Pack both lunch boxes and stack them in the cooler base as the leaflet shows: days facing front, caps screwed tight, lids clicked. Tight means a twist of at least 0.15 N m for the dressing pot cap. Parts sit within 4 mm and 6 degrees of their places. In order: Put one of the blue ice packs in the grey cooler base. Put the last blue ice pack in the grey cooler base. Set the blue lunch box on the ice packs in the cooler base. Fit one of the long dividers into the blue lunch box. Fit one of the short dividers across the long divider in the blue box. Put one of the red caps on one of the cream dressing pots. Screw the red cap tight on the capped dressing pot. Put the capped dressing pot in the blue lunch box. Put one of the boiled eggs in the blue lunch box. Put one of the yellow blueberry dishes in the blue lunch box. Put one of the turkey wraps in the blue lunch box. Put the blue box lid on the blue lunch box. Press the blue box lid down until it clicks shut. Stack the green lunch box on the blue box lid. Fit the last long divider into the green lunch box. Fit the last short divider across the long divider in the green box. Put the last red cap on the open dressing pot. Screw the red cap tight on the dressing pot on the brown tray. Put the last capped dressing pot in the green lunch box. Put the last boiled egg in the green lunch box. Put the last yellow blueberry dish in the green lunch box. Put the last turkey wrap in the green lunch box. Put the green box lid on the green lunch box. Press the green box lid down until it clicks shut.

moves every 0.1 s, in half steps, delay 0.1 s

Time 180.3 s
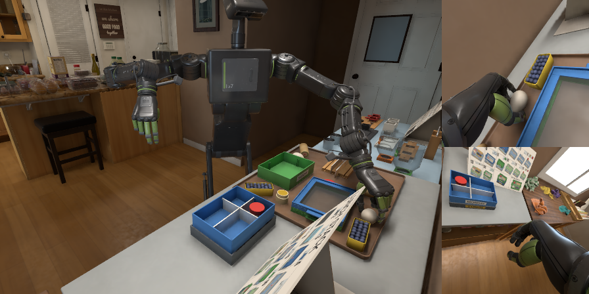C523 R445571434498600507512507401017t515531625i524563625m506563625r490541566l479539560e391532511 L615617398505598483473518594030t515484624i515423626m506456575r490460567l479461560e628551500

Li500506500
Lt500499500i500502500r500500499
Lt501495499i501506499m500500498r500500498l500500499
Lt501490499i501510498m500500497r500500497l500500497
Lt501488498i501511497m500500497r500500497
Lt501487498i501512498m500500497r500500497l501500497
L500488502m500500497r500500497
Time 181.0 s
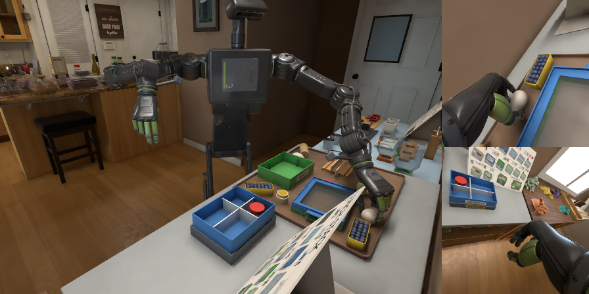C523 R445571434498600507512507401017t515531625i524563625m506563625r490541566l479539560e391532511 L615617398505598483473518594025t515482624i515427625m506456572r490460564l479460557e628551499

L502472504500502500500m500500497r500500497l501499498
L502452508500506500500m500500497r500500497l500500498
L501440518500514500500
L503436540500532500500m500500497r500499497l500500498e549454539
L504440560500548500500e558446556
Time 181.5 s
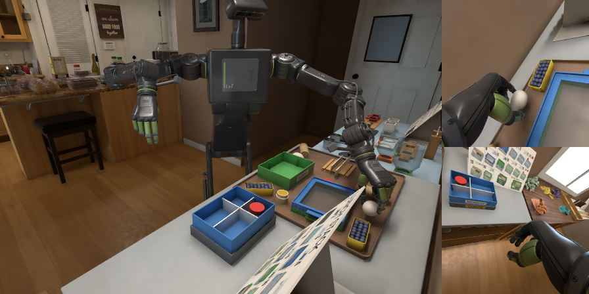C523 R445571434499600507512507401017t515531625i524563625m506563625r490541566l479539560e391532511 L615608400504598482478518596025t515481624i515427626m506456567r490460560l479460554e632547502

L506452568500554502500m500500497l500499498
L504462566502556502500
L504468564502556502500m500499498r500499499l500499499
L504472562500554502500
L502478564500554500500
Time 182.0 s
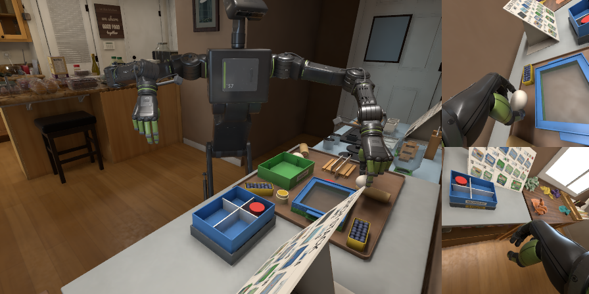C523 R445571435498600507512507401017t515531625i524563625m506563625r490541566l479539560e391532511 L616596416496598483525518595025t515481624i515427626m506456564r490459557l478459552e645535518

L502482566500556500500r499499499l500499499
L502488568500558502500
L502494568502560504500
L502500560502554502500
L501504550500544502500
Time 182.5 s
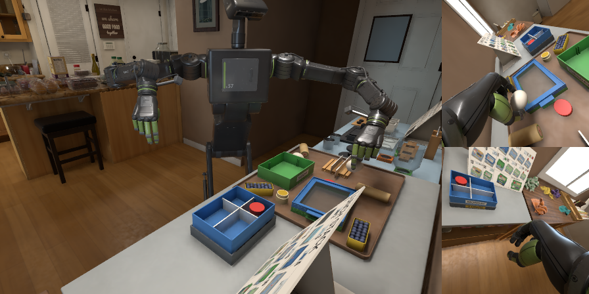C523 R445571435498600507512507401017t515531625i524563625m506563625r490541566l479539560e391532511 L616592434488598487570518569025t515481624i515427626m506455563r490458556l478458551e649536528

L501504538500532502500
L501502524502520500500
L500500514502510500500
L498498506
hold
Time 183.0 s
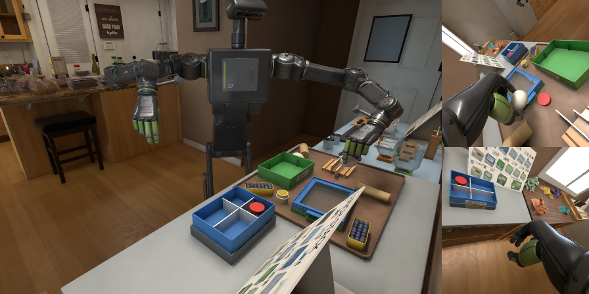C523 R445571435498600507512507401017t515531625i524563625m506563625r490541566l479539560e391532511 L616593443484598491586518548025t515481624i515427626m506455563r490458556l478458551e649537529

hold
hold
hold
L498498500
hold
L498498502
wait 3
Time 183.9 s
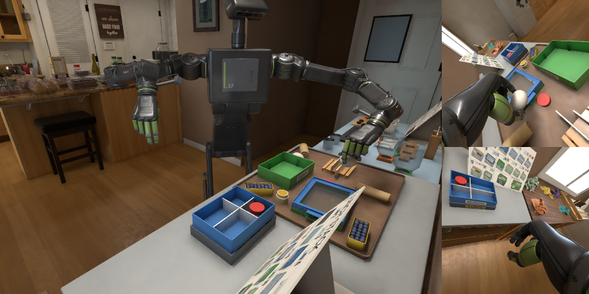C523 R445571435498600507512507401017t515531625i524563625m506563625r490541566l479539560e391532511 L616594443484598491586518548025t515481624i515427626m506455563r490458556l478458551e649537529

B502499496
B506496486
B511492474
B516488462
B521485451
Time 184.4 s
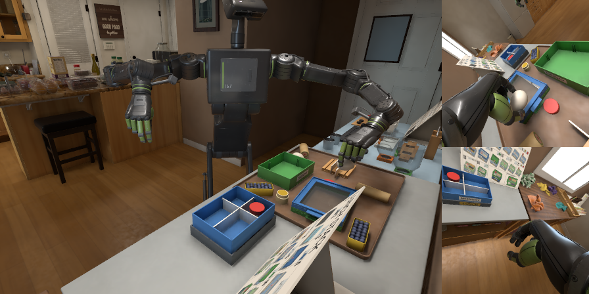C523 R437570436498600507506507400017t515531625i524563625m506563625r490541566l479539560e388532514 L608594435483598492588519544025t515481624i515427626m506455563r490458556l478458551e647537521

Lt500488498i502513497r500499500 B524482442
B527480435
B529478429
B531477425
B531476424
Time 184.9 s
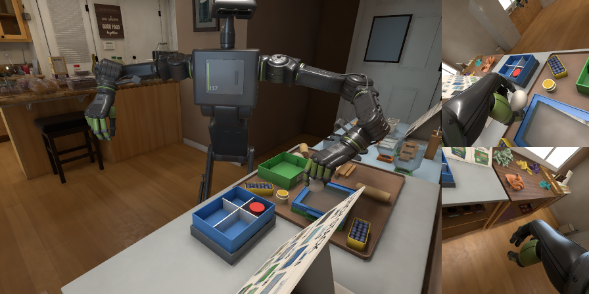C523 R400571443500600507482507402017t515531625i524563625m506563625r490541566l479539560e373532530 L566594401482598496596518521025t514482624i516427625m506455563r490457556l478458551e626537479

B531476425
B530477428
B528479433
B524481440
B521484448
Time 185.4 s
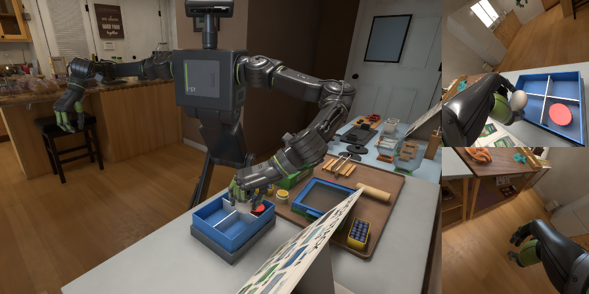C523 R362571463502600507456507410017t515531625i524563625m506563625r490541566l479539560e360532555 L511594377482598501598518494025t514482624i516427625m506455563r490457556l478458551e589537435

B517488458
B513491470
B508495483
hold
hold
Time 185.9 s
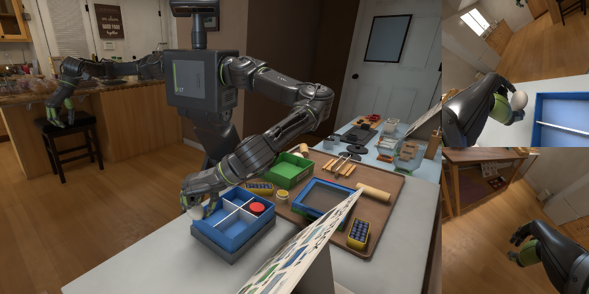C523 R348571475503600506446507416017t515531625i524563625m506563625r490541566l479539560e356532569 L485594372483598503597518482025t514482624i516427625m506455563r490457556l478458551e566537417

hold
Lt502488498i501512498
hold
hold
hold
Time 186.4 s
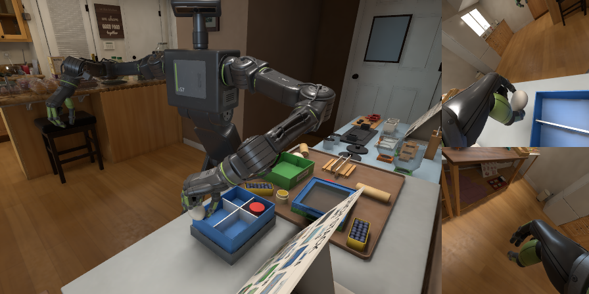C523 R349571474503600506446507416017t515531625i524563625m506563625r490541566l479539560e356532568 L486594372482598503597518483025t515481624i515427625m506455563r490457556l478458551e566537417

hold
hold
L510490512500512500500
L519484525500528500500
L529478535500540500500
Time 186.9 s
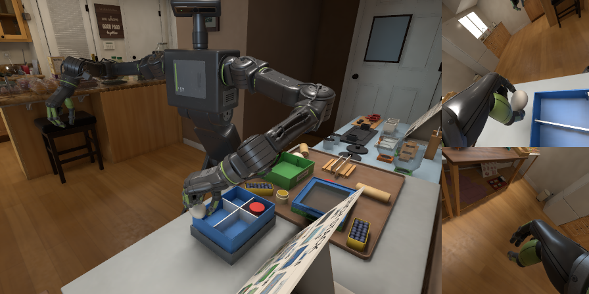C523 R349571474503600506446507416017t515531625i524563625m506563625r490541566l479539560e356532568 L487593374482598504595518476025t515481624i515427625m506455563r490457556l478458551e566537417

L535478541500550500500
L539482545500554500500
L539486547500554500500
L539492549500556500500
L539498549502556498500
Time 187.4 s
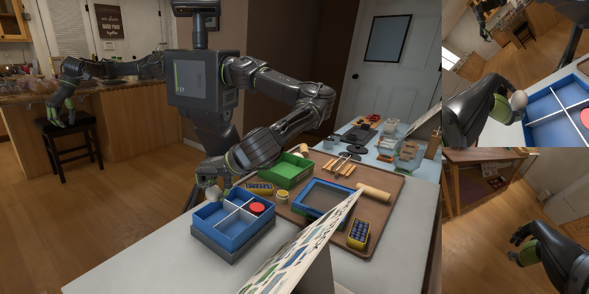C523 R349571474503600506446507416017t515531625i524563625m506563625r490541566l479539560e356532568 L497588385486598511574518435025t515481624i515427625m506455563r490457556l478458551e566537417

L539504549502556498500e492496494
L539508549500556498500
L539514547500556500500
L539520547500556500500
L533520543500548498500
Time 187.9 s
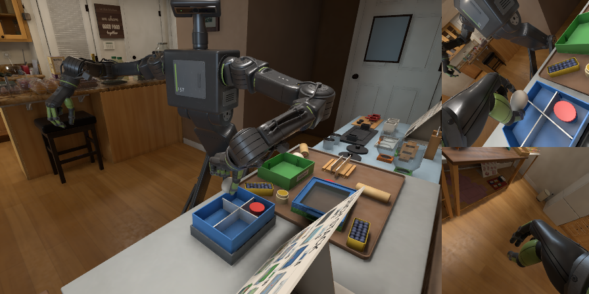C523 R349571474503600506446507416017t515531625i524563625m506563625r490541566l479539560e356532568 L507591398494599516531517406025t515481624i515427625m506455563r490457556l478458551e566536416

L527518535500538498500
L517514523502526500500
L512508514502516500500
L506502508
hold
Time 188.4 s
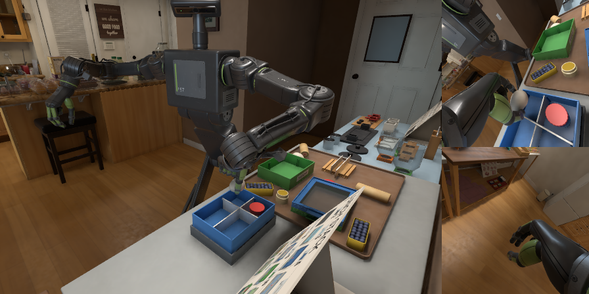C523 R349571474503600506446507416017t515531625i524563625m506563625r490541566l479539560e356532568 L513596405499598517504517402025t515481624i515427625m506455563r490457556l478458551e566538417

hold
hold
L504512506498502500500
L508526510496504498500
L508538508
L504544506498500500500
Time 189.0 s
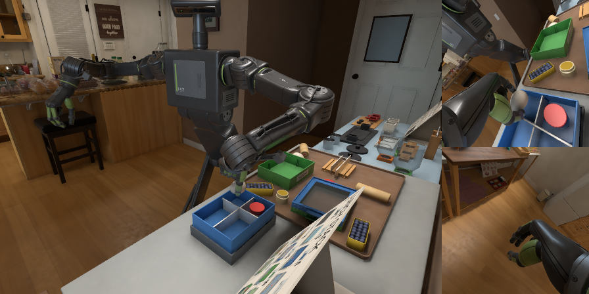C523 R349571474503600506446507416017t515531625i524563625m506563625r490541566l479539560e356532568 L513599406500599516503516401025t515481624i515427625m506455563r490457556l478458551e566538417

L502548502
L502544502
L502530502
L500514502
L500504502
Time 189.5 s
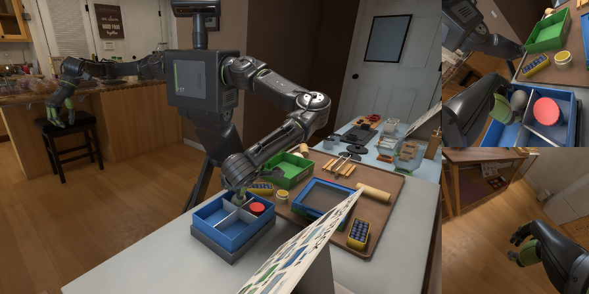C523 R349571474503600506446507416017t515531625i524563625m506563625r490541566l479539560e356532568 L514610407500599516503516401025t515481624i515427626m506455563r490457556l478458551e565543417

hold
hold
Lt501491499i501509498
Lt500497500i500503500
Lt500501500i500499500
Lt500502500i500498500
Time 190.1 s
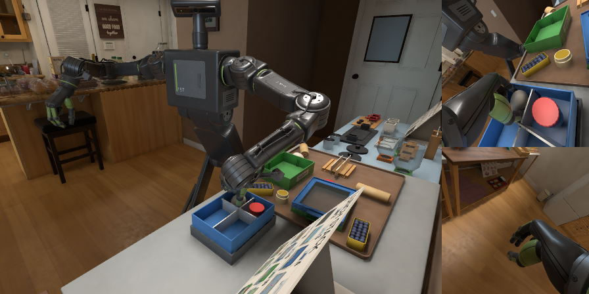C523 R349571474503600506446507416017t515531625i524563625m506563625r490541566l479539560e356532568 L514611407500599515503515401026t515482624i515426626m506455563r490457556l478458551e565543417

hold
hold
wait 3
L500496500
L500494500t500502500
L500488502
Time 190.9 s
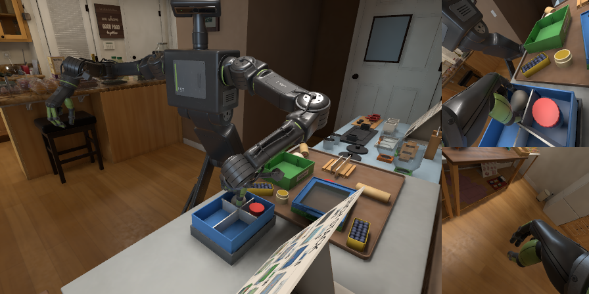C523 R349571474503600506446507416017t515531625i524563625m506563625r490541566l479539560e356532568 L514611406500599515503515401028t516483624i515424626m506455563r490457556l478458551e565543417

L502476502
L502452502e508478500
L500434502t500498500i500499500m500501504r500502503l500502503e510472500
L502438500m500501507r500503504l500501503
L502452502m500502507r500502506l501502506
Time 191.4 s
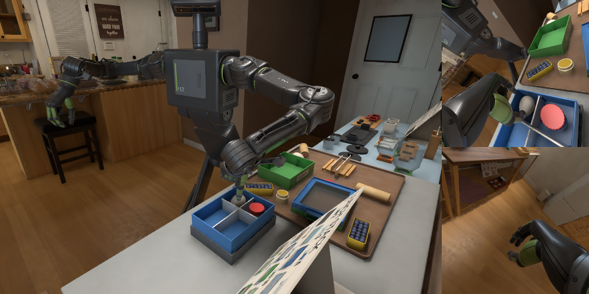C523 R349571474503600506446507416017t515531625i524563625m506563625r490541566l479539560e356532568 L514600407500599515503515401029t515484624i515424626m506456565r490458558l478459552e567539417

L500472502m500500506l501501503
Lm500500504
Lr500500502l500500502
Lm500500502r500500502
L502498502498500500500t500502500i500498500r500500502
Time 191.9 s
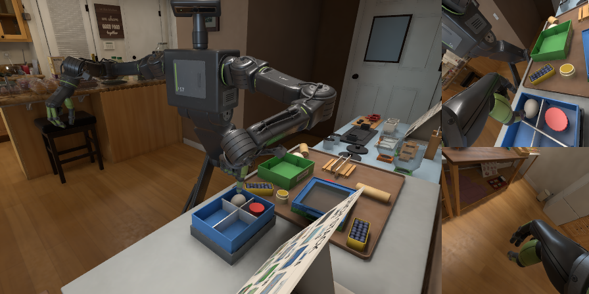C523 R349571474503600506446507416017t515531625i524563625m506563625r490541566l479539560e356532568 L514595407500599515503515401028t516483624i515423626m506457573r490460563l478460557e567537418

L504490502488500500500r500500502l500500502
L506484504476500499500r500500502
L506486504478502499500l501500501
L504490504486500500500
L500494502492500500500l501501500
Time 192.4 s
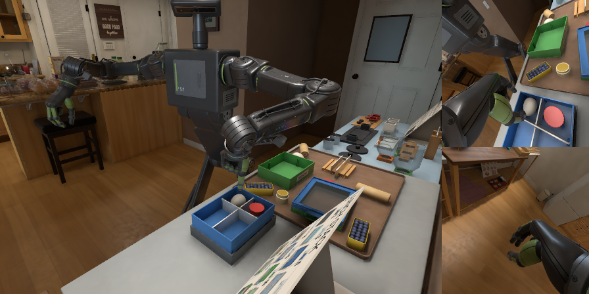C523 R349571475503600506446507416017t515531625i524563625m506563625r490541566l479539560e356532568 L515593407501600501502501400030t515485624i515422626m506457574r490460566l479460559e571534420

hold
hold
L502498502
hold
hold
hold
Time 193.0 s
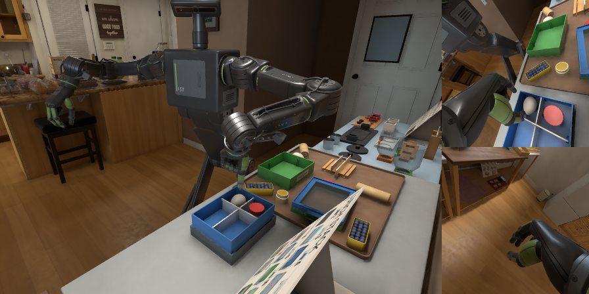C523 R349571474503600506446507416017t515531625i524563625m506563625r490541566l479539560e356532568 L515593406501600499502499400030t515485624i515422626m506457574r490460566l479461559e572534420

L502498502
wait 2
L502516502
L502532504500502500500
L500536504
L500536502
L502536504
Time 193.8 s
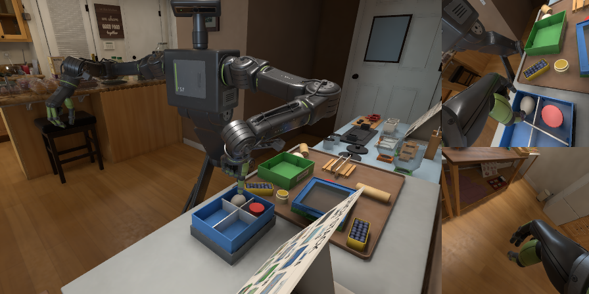C523 R349571474503600506446507416017t515531625i524563625m506563625r490541566l479539560e356532568 L515598407501600499502499400030t515485624i515422626m506457574r490460566l479461559e571535420

L502534504
L502524502
L500512500
L500504502
hold
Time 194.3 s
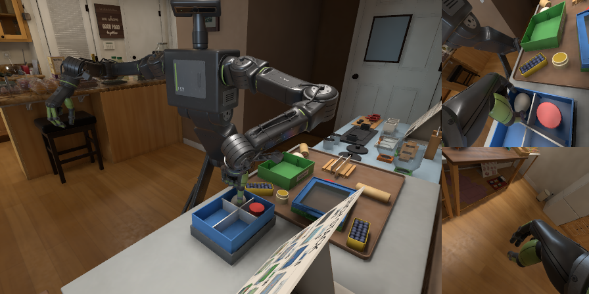C523 R349571474503600506446507416017t515531625i524563625m506563625r490541566l479539560e356532568 L515606407501600499502499400030t515485624i515422625m506457574r490460566l479461559e570538420

hold
Lt500495500i500505500
hold
Li500505500
Lt500496500i500505500
Lt500496500i500505500
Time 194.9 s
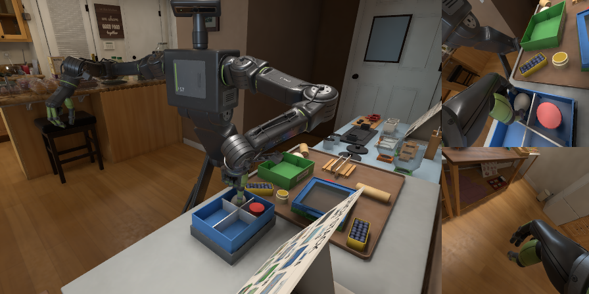C523 R349571474503600506446507416017t515531625i524563625m506563625r490541566l479539560e356532568 L515606407501600499502499400023t516480624i515427625m506457574r490460566l479461559e570538420

Lt500496500i500505500
Lt500496500i500505500
Lt500496500i500505500
Lt499496500i500505500
Lt499495500i500506500
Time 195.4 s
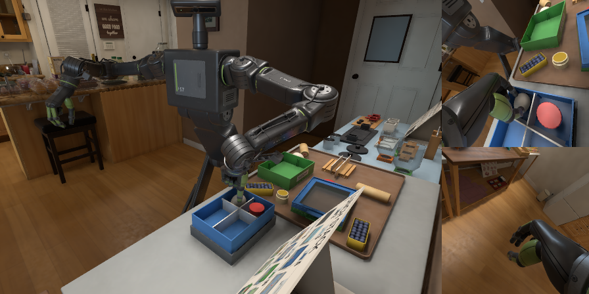C523 R349571474503600506446507416017t515531625i524563625m506563625r490541566l479539560e356532568 L515606407501600499502499400014t516475624i515434626m506457574r490460566l479461559e570538420

Lt499495500i500506500
Lt500499500i500502500
Lt501495499i501506498m500500499r500500499
Lt501493498i501508497m500500497r500500497l500499498
Ll500500497
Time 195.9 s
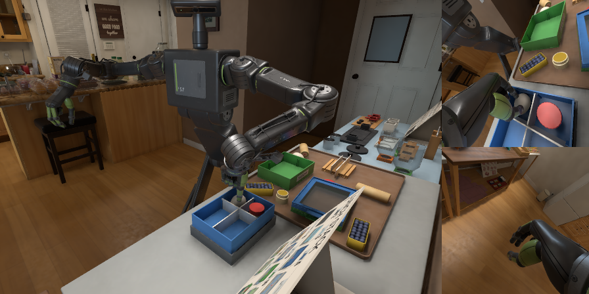C523 R349571474503600506446507416017t515531625i524563625m506563625r490541566l479539560e356532568 L515606407501600499502499400008t515471625i516440626m506457574r490460566l479461559e570538420

Lt500492498i501507498m500500497r500500497
L500500500500498500500m500500497r500500497l500500498
L500500498500494500500m500500497l500499498
L500502498500494500500i501505499m500500497r500499498
L500502498498494500500
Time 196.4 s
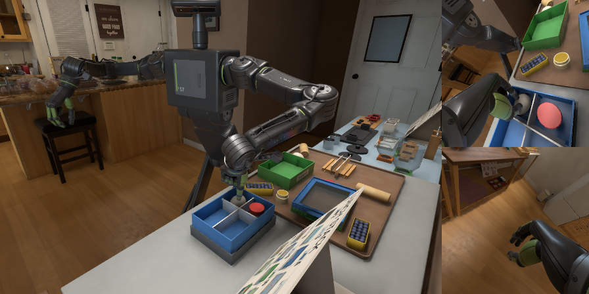C523 R348571474503600506446507416017t515531625i524563625m506563625r490541566l479539560e356532568 L515606407501600499504499400002t515467623i516443625m507456569r490460561l478460555e570538420

hold
L500502500500498500500
hold
hold
L502498502
hold
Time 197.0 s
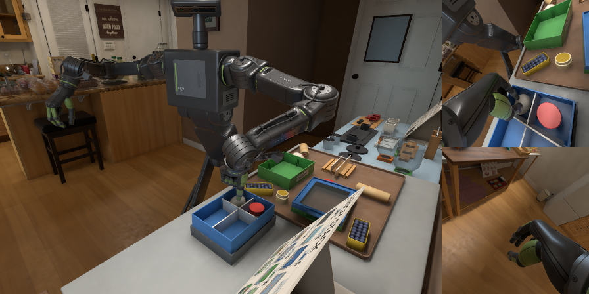C523 R349571474503600506446507416017t515531625i524563625m506563625r490541566l479539560e356532568 L514606406501600499507499400001t515466623i516444625m507456568r490459560l478460555e570538420

Lt500496499i500504498r500499499l500500499
Li500504499
L502498502
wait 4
L500504500t501500500i500498500m500500502r500501502l501500502
L500506500t500504501i499492501m500501503r500500503
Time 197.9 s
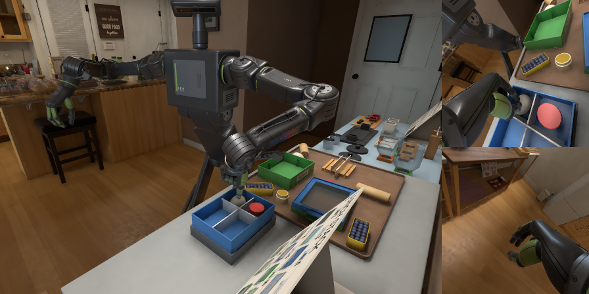C523 R348571474503600506446507416017t515531625i524563625m506563625r490541566l479539560e356532568 L514605407501600499507499400000t515463623i517448624m507456568r490458560l478460554e571537420

Lt500506502i498489502m500502504r500499504l501502503
Lt500506502i498490502m500501504r500499503l500502503
Lt500505502r500500502l500501502
Lt500504501i500498500
Lm500499501r500501501l500499501
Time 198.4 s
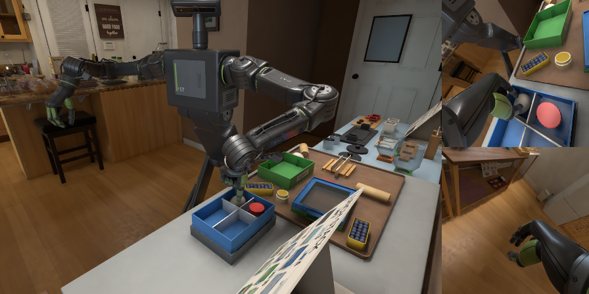C523 R348571474503600506446507416017t515531625i524563625m506563625r490541566l479539560e356532568 L514606406501600499507499400007t515469625i515437626m507458573r490458564l479462558e570538420

hold
L502496502t500500499
Lr500501501l500500501
L500490500t500499499i500501500
L500480500t500499500
L500464502t500499500
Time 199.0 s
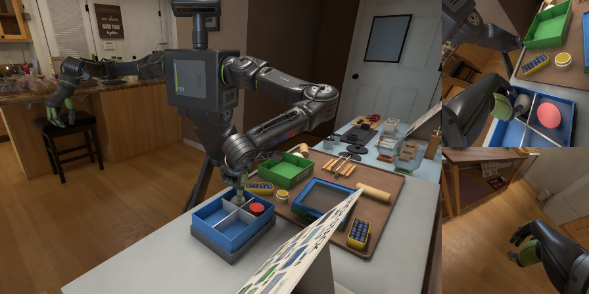C523 R349571474503600506446507416017t515531625i524563625m506563625r490541566l479539560e356532568 L514605406501600499506499400009t515471624i515437626m507457574r490460566l478461560e570538420

L502454502t500499500
L502456500
L500468502
L500484502
hold
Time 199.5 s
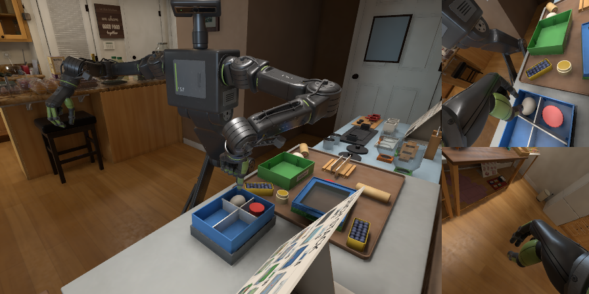C523 R349571475503600506446507416017t515531625i524563625m506563625r490541566l479539560e356532568 L514595406501600499506499400008t515470624i515437626m507457574r490460566l478461560e572535421

hold
hold
L500498502
hold
L500498500
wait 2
L500502502
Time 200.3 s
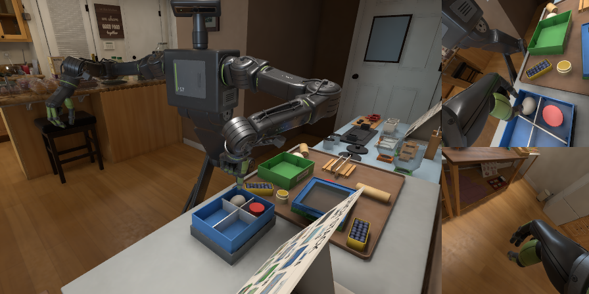C523 R349571474503600506446507416017t515531625i524563625m506563625r490541566l479539560e356532568 L514595406501600499507499400008t515470624i515437626m507457574r490460566l478461560e572535421

L500516502500504502500
L500532502500506502500
L498542502498506500500
L500544502498506500500
L500530502
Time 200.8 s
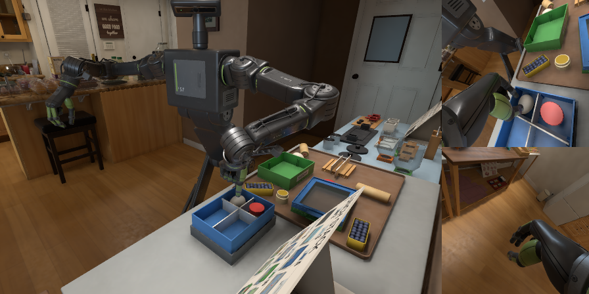C523 R349571474503600506446507416017t515531625i524563625m506563625r490541566l479539560e356532568 L514603406501600499502499400008t515470624i515437626m507457574r490460566l478461560e570537420

L500514504
L502504502500496500500
L502500502500490500500
L502498502500486500500
L500498502500482500500
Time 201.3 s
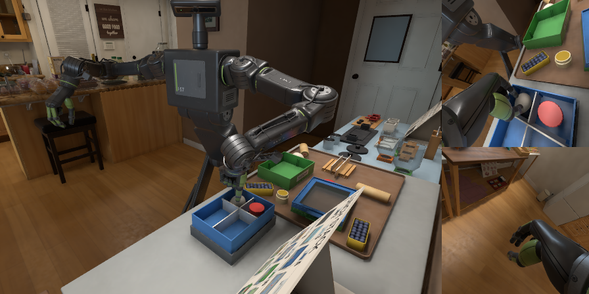C523 R349571474503600506446507416017t515531625i524563625m506563625r490541566l479539560e356532568 L514606406501600499506499400008t515470624i515437626m507457574r490460566l478461560e570539420

L500500502500482500500t500499500
L502500500500482500500
L502498502500486500500
L500498502500490500500
hold
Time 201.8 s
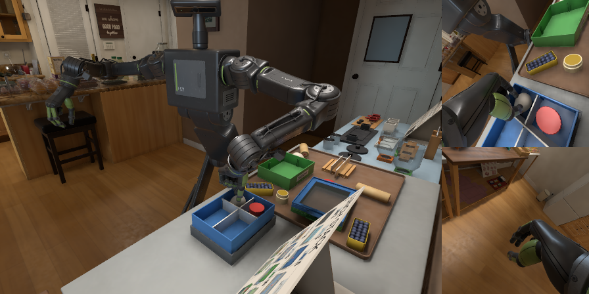C523 R349571474503600506446507416017t515531625i524563625m506563625r490541566l479539560e356532568 L514606406501600499521499402008t515470624i515437626m507457574r490460566l478461560e572538422

hold
L502500502
L502502502
L502504502t501500501
L500504500500498500500
L500502500500494500500
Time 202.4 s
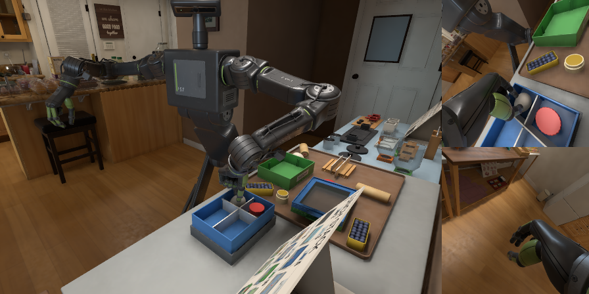C523 R349571474503600506446507416017t515531625i524563625m506563625r490541566l479539560e356532568 L514606406501600499522499403007t515469624i515437626m507457574r490460566l478461560e573537422

L502502502500490500500
L502502502500488500500
L502502502500486500500i499500500
L502502502500484500500
L502502502500484500500t500500499
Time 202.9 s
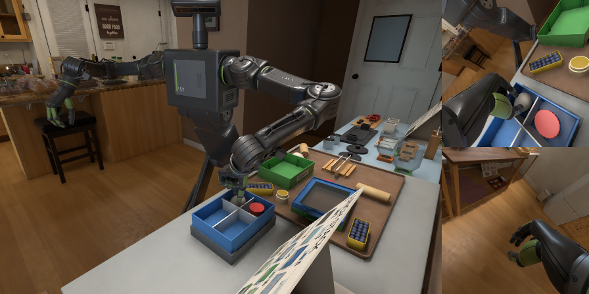C523 R348571474503600506446507416017t515531625i524563625m506563625r490541566l479539560e356532568 L513606406501600499531499405008t515470625i515437626m507457574r490460566l478461560e574537423

L500502502500486502500
L502502502500492502500t501499499
L502502502500496500500i500500499
hold
hold
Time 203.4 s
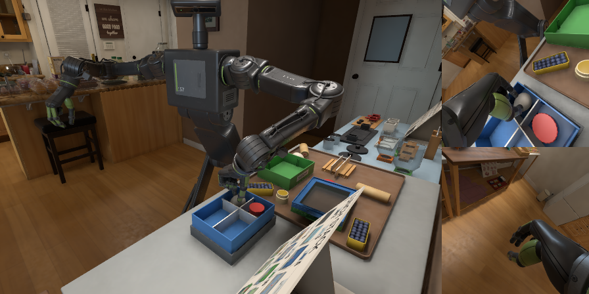C523 R349571474503600506446507416017t515531625i524563625m506563625r490541566l479539560e356532568 L513607406501600499541499409009t515470624i515437625m507457574r490460566l478461560e576536424

L502500502
L502498502t500498500i500502500
L502492502t500499500i500501500
L502486502500502500500t500501500i500499500
L502480500504514502500t500504500i500496500
L500480500508528502500t500514500i500487500
